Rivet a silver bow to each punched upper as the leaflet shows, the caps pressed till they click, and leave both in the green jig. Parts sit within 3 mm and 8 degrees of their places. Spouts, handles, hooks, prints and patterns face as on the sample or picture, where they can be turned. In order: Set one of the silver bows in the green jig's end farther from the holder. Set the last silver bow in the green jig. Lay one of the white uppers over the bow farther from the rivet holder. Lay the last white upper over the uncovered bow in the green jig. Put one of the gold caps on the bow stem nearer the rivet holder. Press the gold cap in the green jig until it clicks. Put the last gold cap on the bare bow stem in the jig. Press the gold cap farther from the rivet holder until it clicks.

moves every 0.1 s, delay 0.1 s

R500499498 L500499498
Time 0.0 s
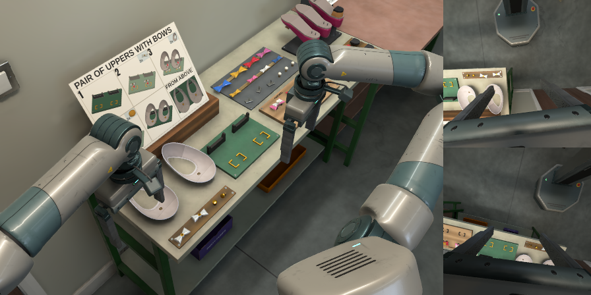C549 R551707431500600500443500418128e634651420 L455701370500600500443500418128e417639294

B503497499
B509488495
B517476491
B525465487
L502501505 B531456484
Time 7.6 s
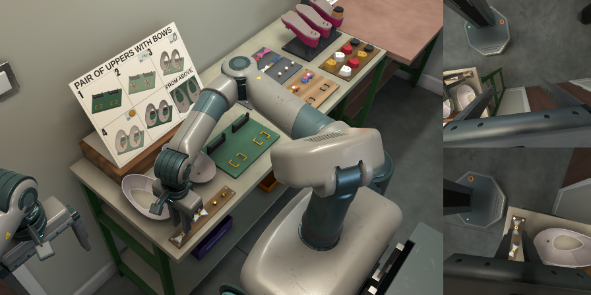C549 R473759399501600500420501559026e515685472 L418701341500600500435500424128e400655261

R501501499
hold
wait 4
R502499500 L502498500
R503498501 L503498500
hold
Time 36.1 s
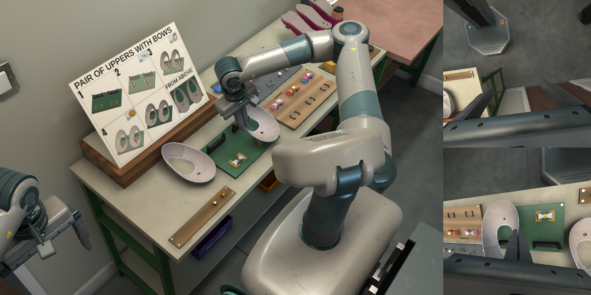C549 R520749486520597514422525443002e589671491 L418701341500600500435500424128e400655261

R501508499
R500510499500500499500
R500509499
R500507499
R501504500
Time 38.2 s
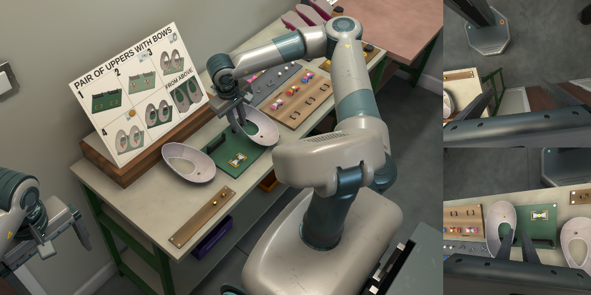C549 R515744482523596513423526442023e584667491 L418701341500600500435500424128e400655261

R455498469498497497500
R450500466498497497500
R449500464498497497500
R448500465497497498500e435500487
R449500465497497498500e435499483
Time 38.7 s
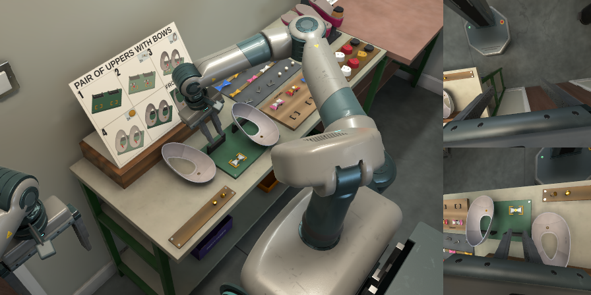C549 R492744468527596511428528437028e554666488 L418701341500600500435500424128e400655261

R449500465497497498500
R449500465498497498500
R449500465498497498500
R454500468498497498500
R462501473498498498500
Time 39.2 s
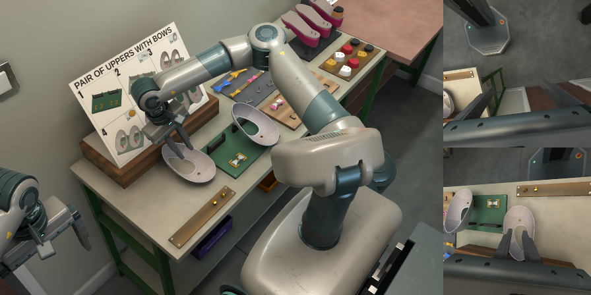C549 R470744453531595509432529433028e527666478 L418701341500600500435500424128e400655261

R474505481498498499500
R487511489499499500500
R498515496
R504516500
R505512501
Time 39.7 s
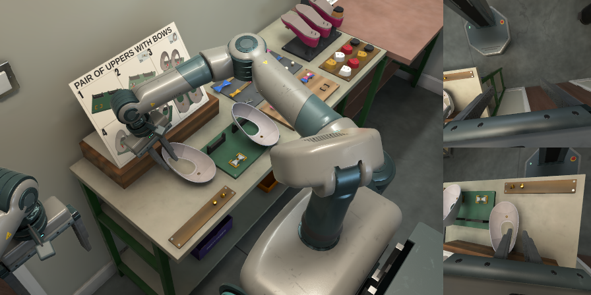C549 R463749448532594508433528431028e520670474 L418701341500600500435500424128e400655261

R504507501
hold
hold
hold
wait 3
R502500501
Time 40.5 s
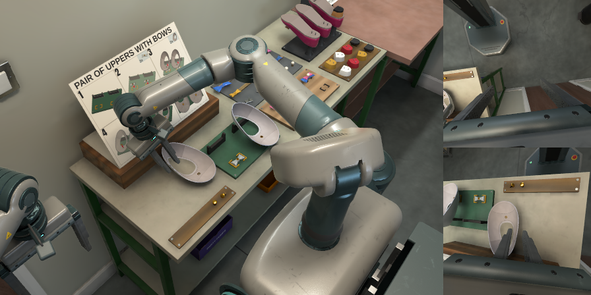C549 R464751448532594508433528431028e520671475 L418701341500600500435500424128e400655261

hold
hold
hold
hold
R503504500500500500496e498501499
R505509501500499499500e498503499
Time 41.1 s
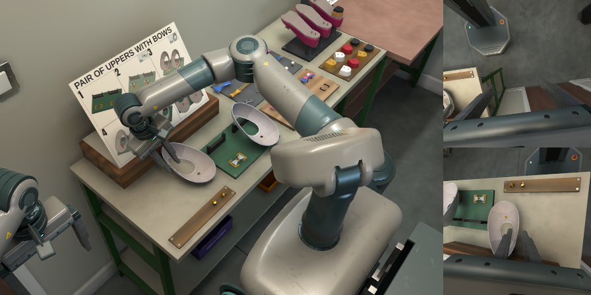C549 R464751448532594508433528431024e520671475 L418701341500600500435500424128e400655261

R507517501
R509522502500499499500
R509522502
R508518502
R505510501
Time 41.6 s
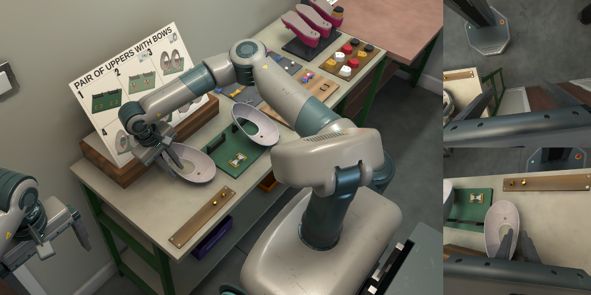C549 R467760449533594508434529431024e521676476 L418701341500600500435500424128e400655261

R503505500
hold
hold
R501499500500500500476
hold
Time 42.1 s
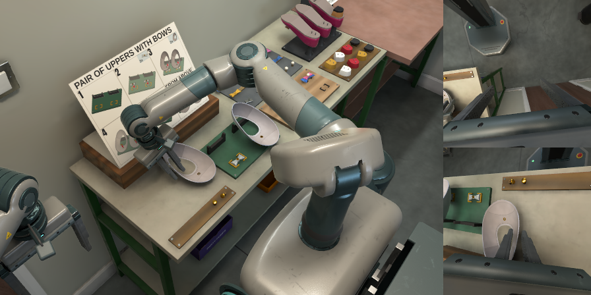C549 R467761449533594508434529431019e521676476 L418701341500600500435500424128e400655261

hold
hold
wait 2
R502493500
R502485500
R501472500501501501500
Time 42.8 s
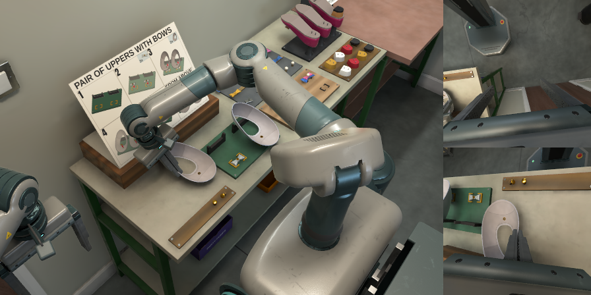C549 R468759449533594508434529431002e522675476 L418701341500600500435500424128e400655261

R502462501502502502500
R506459503502503503500
R513462505502504504500
R526474510503504504500
R538487515503505505500e540488518
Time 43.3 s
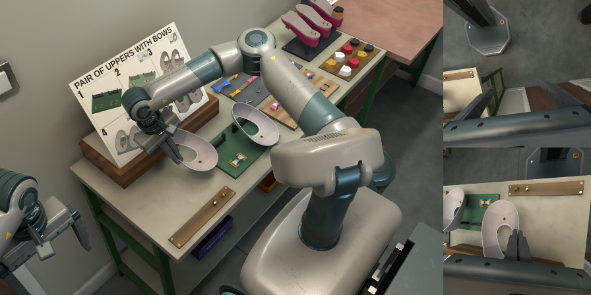C549 R471744451529595510430528435002e528666479 L418701341500600500435500424128e400655261

R549496519503505505500
R556500521503505505500
R556501520503505505500
R550502518503504504500
R538505514502503503500 L501499500
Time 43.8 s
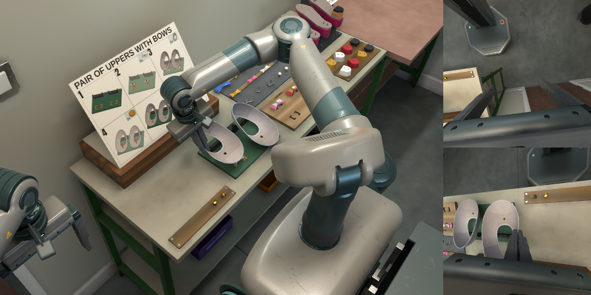C549 R491744458522597513424525441002e548664487 L418701341500600500435500424128e400655261

R525509509
R513513505
R506514502500501500500
R502510500
R501505500
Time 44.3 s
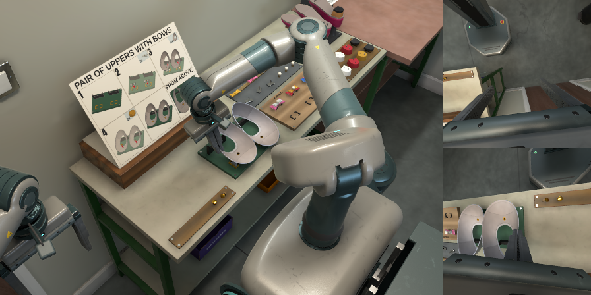C549 R499749462521597513422525443002e560668490 L418701341500600500435500424128e400655261

hold
hold
hold
R500503499e496499499
R500506499501499500500
R500509499
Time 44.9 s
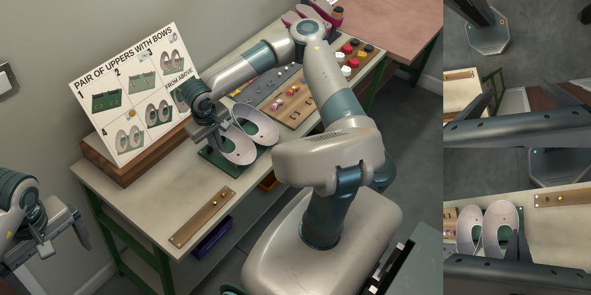C549 R499750462521597513422525443002e560668490 L418701341500600500435500424128e400655261

R500509500
R501509500500500500500
R501507500
R501505499
hold
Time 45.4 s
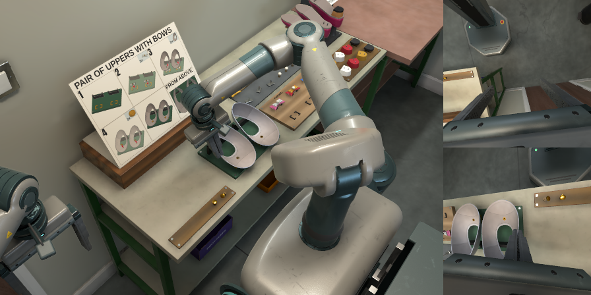C549 R499754462521597514422525443002e559670490 L418701341500600500435500424128e400655261

hold
hold
R501500500500500500520
hold
hold
